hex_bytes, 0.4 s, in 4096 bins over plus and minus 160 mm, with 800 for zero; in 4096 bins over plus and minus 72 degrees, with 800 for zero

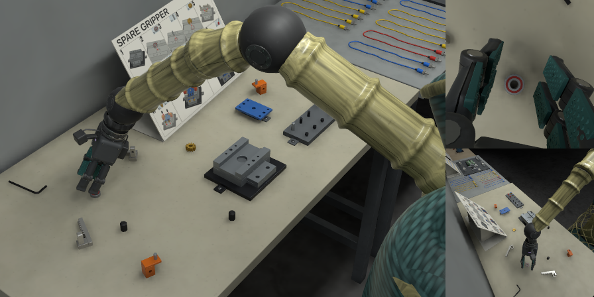R -317 1109 1257, -45 89 -6, -12 1 99, 45. Base. Camera 1164, 0 63 78, 100 0 0

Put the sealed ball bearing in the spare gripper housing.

7FF8028598048057FF9B1800800800
